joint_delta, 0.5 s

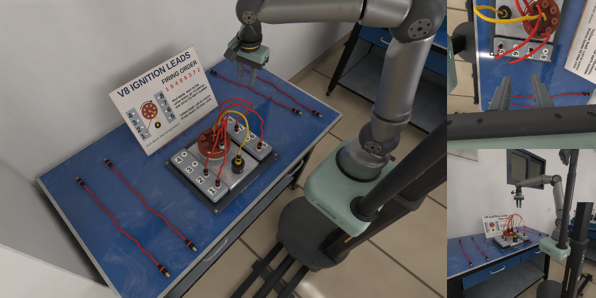R joints -8 9 26 91 -7 81 -70, 437 217 1202, 2 -4 -100, 97 24 1, 30. Torso joints 526. Base. Camera 12 725 1768, 41 -39 -82, -69 -72 0

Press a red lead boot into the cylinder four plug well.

R499500501500500500500500 B499529500
